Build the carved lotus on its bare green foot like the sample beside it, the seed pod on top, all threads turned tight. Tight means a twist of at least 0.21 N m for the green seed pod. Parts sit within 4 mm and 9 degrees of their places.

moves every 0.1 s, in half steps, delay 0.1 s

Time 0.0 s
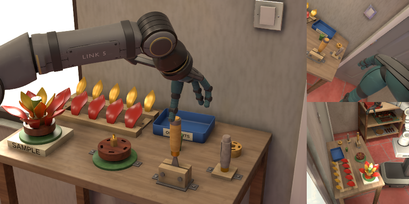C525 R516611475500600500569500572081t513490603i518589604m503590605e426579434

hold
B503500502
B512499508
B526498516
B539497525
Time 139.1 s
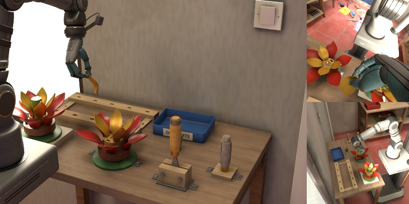C525 R447638588543590510445534424000t514532604i518545601m503542600e409563537

hold
hold
B499499500
B494494500
B483484500
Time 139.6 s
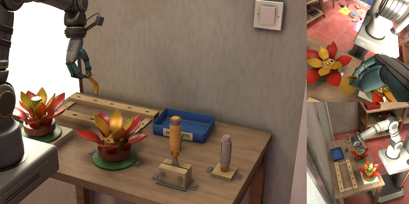C525 R447638587543590510445534424000t514532604i518545601m503542600e410563537

B472472500
B463464500
B459460500
R500500497500498500500 B460462500
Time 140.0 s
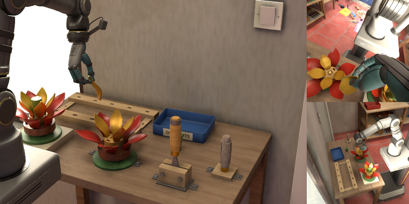C525 R452638574543590509445534424000t514532604i518545601m503542600e414563524

B466467501
R500500503 B476476501
R500500506 B488488500
hold
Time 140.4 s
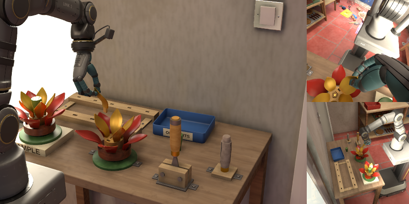C525 R458638555542590510446534423000t514532604i518545601m503542600e420563505

hold
hold
hold
R502516496
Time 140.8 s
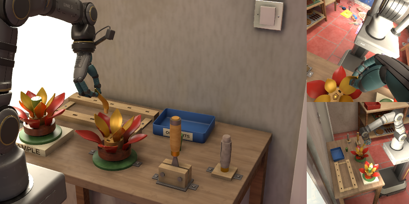C525 R458638555543590510446534423000t514532604i518545601m503542600e420563505

R500538497
R500568497
R501588499
R501590499
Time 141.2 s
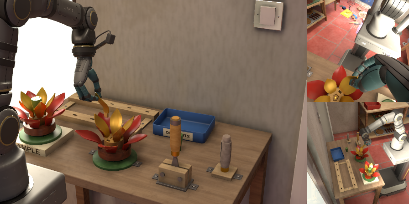C525 R458642554543590510446534423000t514532604i518545601m503542600e421564506

R500582500
R500566500
R500554500
R500536500
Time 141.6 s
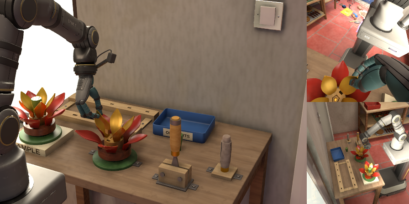C525 R458656554543590510446534423000t514532604i518545601m503542600e423566510

hold
hold
hold
hold
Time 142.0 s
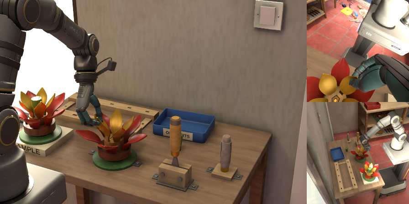C525 R458660554543590510446534423000t514532604i518545601m503542600e423567512

R501500499506498497500
R500502497509494495500
R500504497510492493500
R500504500509492495500
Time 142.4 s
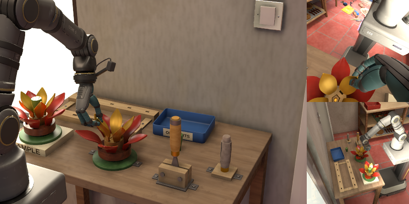C525 R458660554544589513447537423000t514532604i518545601m503542600e423567511

R500504500
R500506500504498499500
R500510500
R501512499
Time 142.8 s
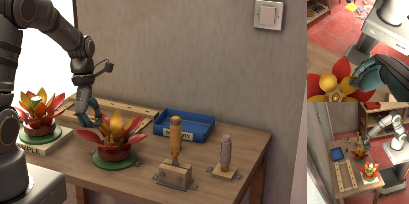C525 R458661554545588517450540423000t514532604i518545601m503542600e422566510

R503510500
hold
hold
hold
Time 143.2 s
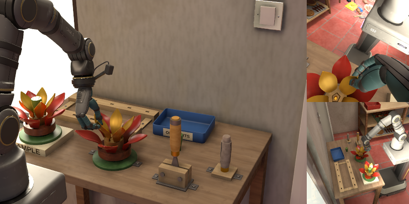C525 R458663554545588517450541423000t513532604i518545601m503542600e422566510

R500500500
R500504500
R500510500499500501500
R500514500
R501514501497500500500
R501512501
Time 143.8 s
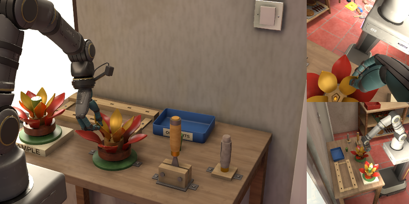C525 R458664554545588517450540423000t513532604i518545601m503542600e423567511

hold
hold
hold
hold
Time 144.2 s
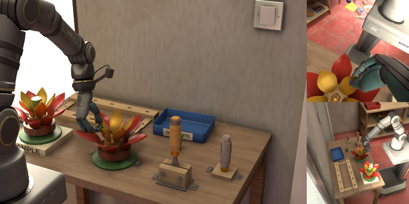C525 R458665554545588516450540423000t514532604i518545601m503542600e423567512

Rt500503499i500499499m500499499
R500498500t500499500i500501500m500501500
hold
Rt500498500i500502500m500502500
Rt500498500i500502501m500503501
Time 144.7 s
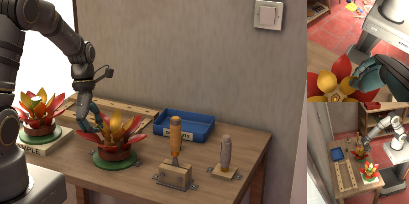C525 R458665554545588516450540423002t513530604i518546601m503543600e423567512

Rt500497500i500503501m500504501
Rt500488500i500513503m499512503
Rt500483500i500520503m500516504
Rt499480500i500524503m500521504
